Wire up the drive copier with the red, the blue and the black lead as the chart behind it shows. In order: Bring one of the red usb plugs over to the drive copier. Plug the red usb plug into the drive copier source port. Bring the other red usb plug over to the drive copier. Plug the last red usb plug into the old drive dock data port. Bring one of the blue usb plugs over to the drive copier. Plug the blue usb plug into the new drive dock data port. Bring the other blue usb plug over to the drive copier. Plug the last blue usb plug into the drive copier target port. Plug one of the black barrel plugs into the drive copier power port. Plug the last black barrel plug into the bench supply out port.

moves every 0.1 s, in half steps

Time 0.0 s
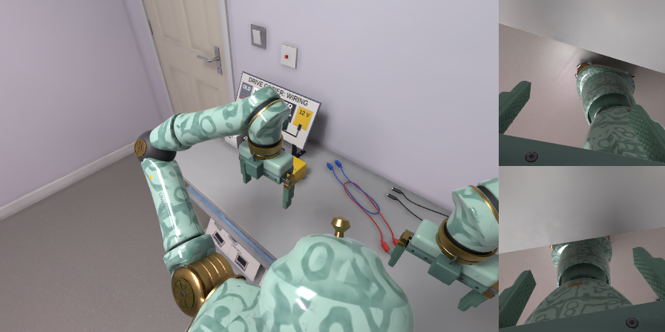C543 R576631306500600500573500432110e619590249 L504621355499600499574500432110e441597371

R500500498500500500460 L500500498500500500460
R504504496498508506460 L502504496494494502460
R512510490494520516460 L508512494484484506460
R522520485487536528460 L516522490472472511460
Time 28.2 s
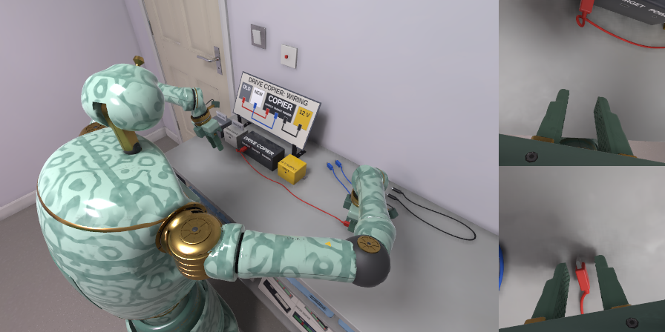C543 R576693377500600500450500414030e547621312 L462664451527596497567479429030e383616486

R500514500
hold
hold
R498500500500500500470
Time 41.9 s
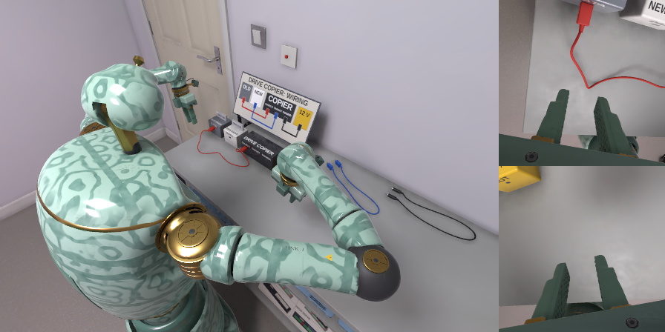C543 R522664387498596527568521429030e546614304 L430663497515598485568479430030e354615479

hold
B500500501
B499497508
B498492520
L498498498 B496487533
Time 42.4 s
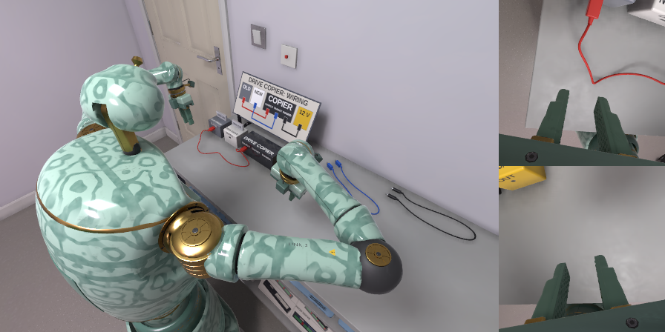C543 R522664390497596527570521432030e548614306 L425664495515598486571479432030e351615476

R500498498 B495483545
B494479556
B493475565
B492473571
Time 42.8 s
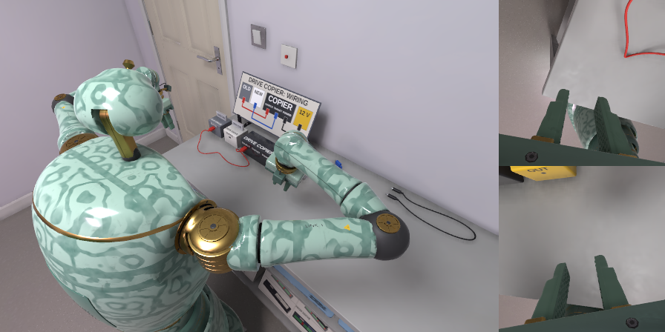C543 R517664400493596526581521446030e557614321 L403664487518598489582479446030e335615457

B492471574
B492471575
B493472574
B493473569
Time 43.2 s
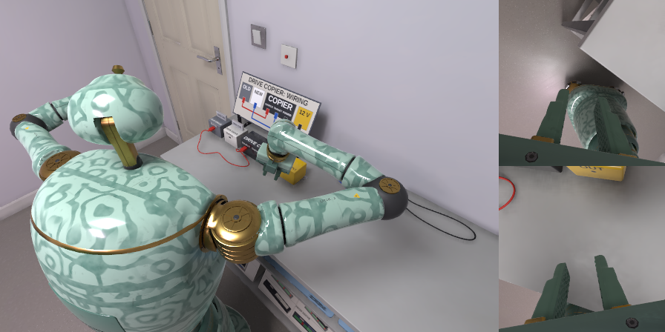C543 R509663412487596524591521465030e566614343 L379663471520598493591479465030e319615426

B493476562
B494480553
B495484542
B497489530
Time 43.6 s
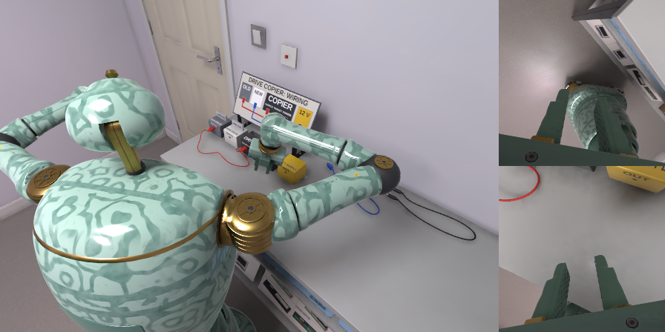C543 R503663418484596522595521479030e569614361 L365663458521598496596479479030e312615402

B498494516
hold
hold
hold
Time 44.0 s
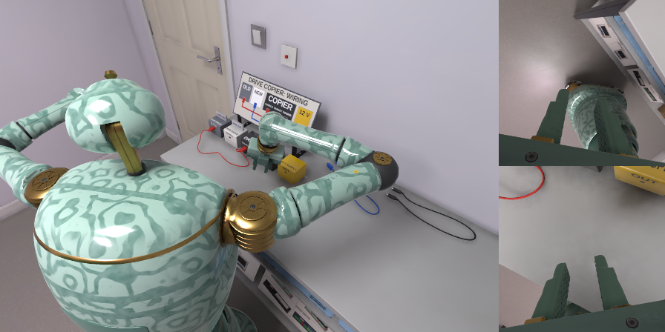C543 R502663419483596522596521481030e569614364 L363663456521598497596479481030e311615398

R524502503500496498500
R552504506498490496500
R580508510496486492500
R602510515496482490500
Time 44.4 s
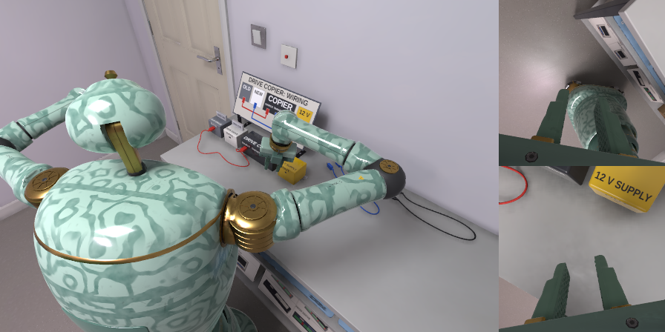C543 R515665421485597518598517488030e571615358 L364663456521598496596479481030e311615398

R614510515496480490500
R620510516494480488500
R620512516494480488500
R617512520494478490500
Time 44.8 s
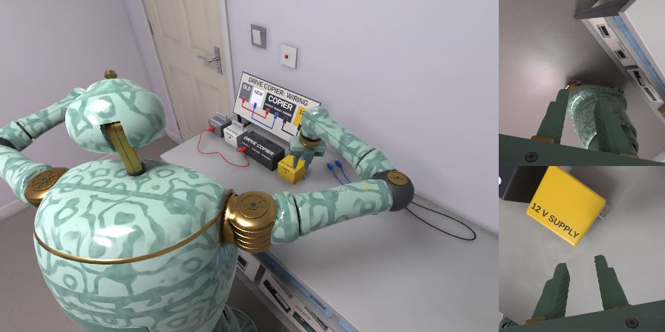C543 R541668424490599512599510504030e573617351 L364663456521598497596479481030e311615398

R613514529494478490500
R607520543494478488500
R594528565492478488500
R580534578492476488500
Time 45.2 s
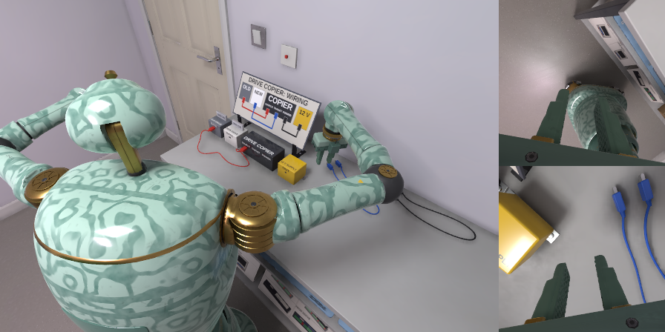C543 R563673435494600505598505521030e571619358 L364663456521598497596479481030e311615398

R564544578492476488500
R552550570494480490500
R536546553496484492500
R523536535498488492500
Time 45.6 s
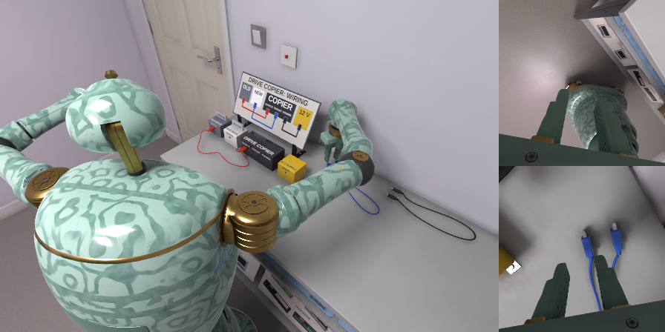C543 R573683448499600499594502534030e562623376 L364664456520598496596479481030e311615398

R509520518
R502504508
hold
hold
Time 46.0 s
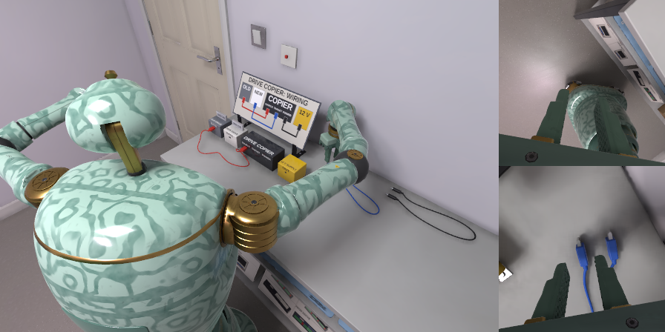C543 R573684449501600499593500536030e560625379 L364663456521598496596479481030e311615398

hold
hold
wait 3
R498512506
R496526514
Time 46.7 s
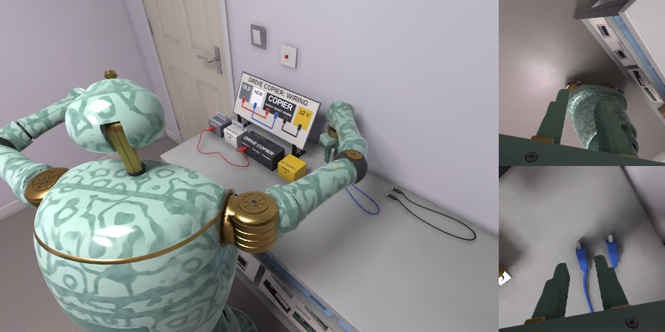C543 R573686450501600499593500536030e560625380 L364663456521598497596479481030e311615398

R494536514502500502500e488510516
R496538510
R498532504
R498524502
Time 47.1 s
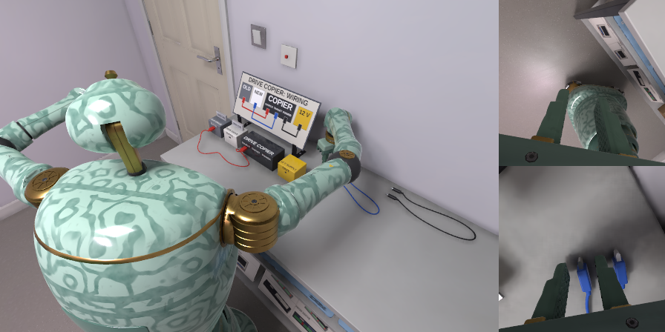C543 R572694452500600500593500536030e557628383 L364663456521598496596479481030e311615398

R500512500
hold
hold
R500498498500500500470
hold
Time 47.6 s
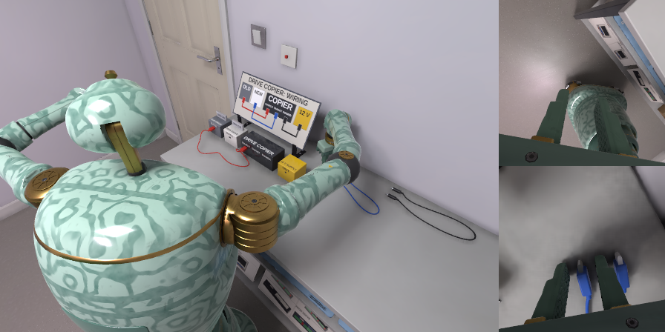C543 R572695452500600500593500536021e557629383 L364663456521598496596479481030e311615398

hold
hold
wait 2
R498474496 L500498498500500500506
R494446490
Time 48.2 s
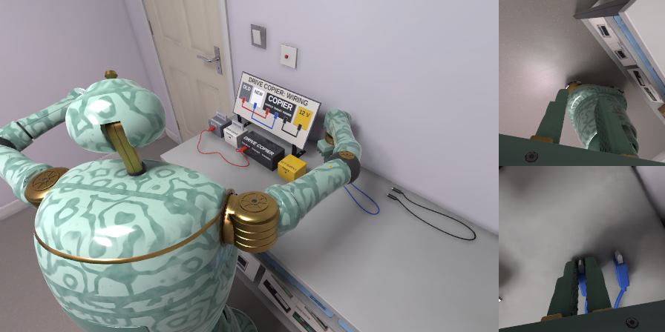C543 R572693452500600500593500536010e557628382 L364664456521598496596479481036e311615398

R479426465
R460420441
R444428420
R435444412
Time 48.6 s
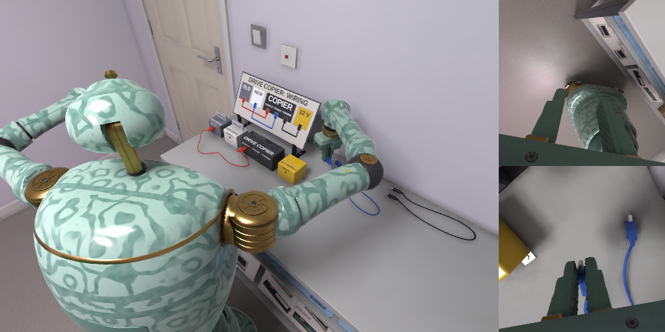C543 R565677442501600501593499536010e567621369 L364663456521598496596479481036e311615398

R425466408 L500500500
R415484409498504504500
R402494421504514510500
R392496439510526516500 L504500500
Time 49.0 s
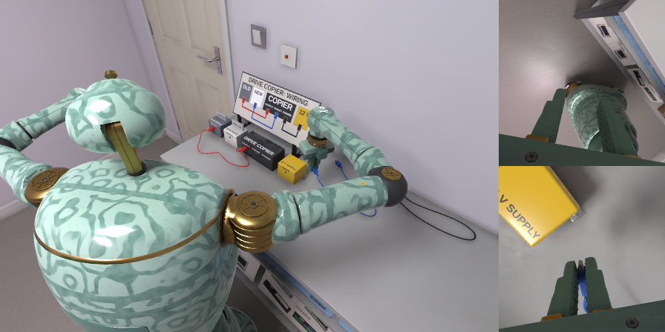C543 R547672423499600503595500531010e573618354 L364663456521598496596479481036e311615398

R383498460511536520500 L522500501500504496500
R378500482513540524500e500500498 L546502503498510490500
R378502508513542526500e493500526 L576502506496516484500
R379502530513542528500e487504548 L600504509497520478500
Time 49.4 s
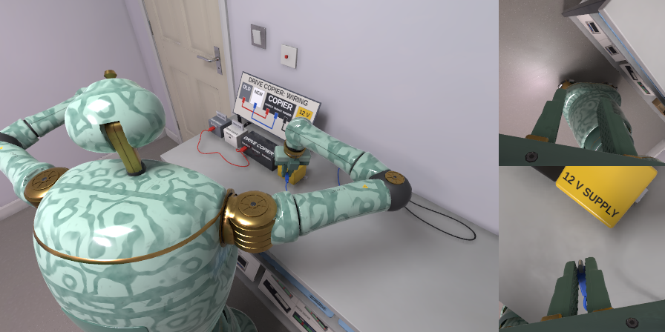C543 R522672419487598516599513503010e573618353 L373664457527596493593472475036e315615403

R383502544513540530500 L612506509497522474500
R386502553511540530500 L614504509497522474500
R392502565509538530500 L616504508499520474500
R400502577509536530500 L616504510499520472500
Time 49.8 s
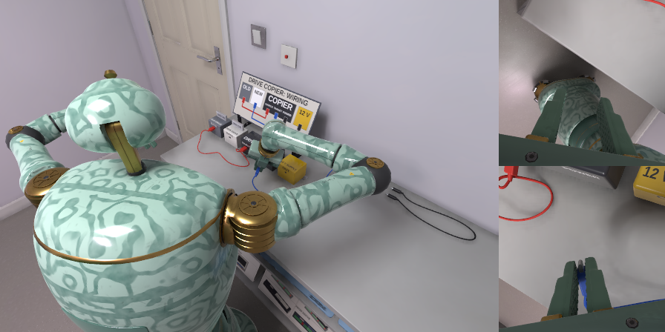C543 R498673431474592529591533476010e567621368 L398665459542589485581455462036e324618414

R401502581509536532500 L618504510499518470500
R403502581507534532500 L618504510501514472500
R403504581507530532500 L616504508501512472500
R405502581507528532500 L614504509501512472500
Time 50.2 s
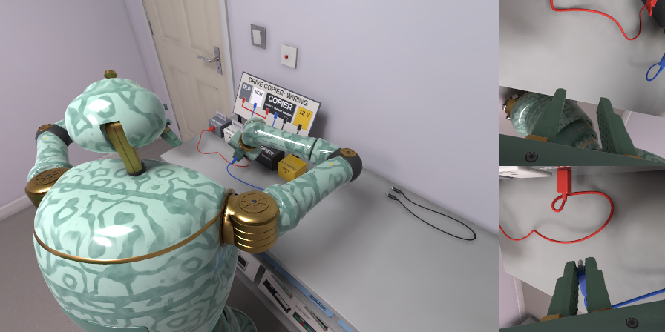C543 R477674449464584541573553457010e556627384 L423667461557579478565440453036e338624424

R410502577507526532500 L608504509503510474500e563530530
R416502569505522530500 L598504507503506476500e557526524
R434502554505516524500 L576502504503502480500
R453500539504510516500 L552500504502502486500
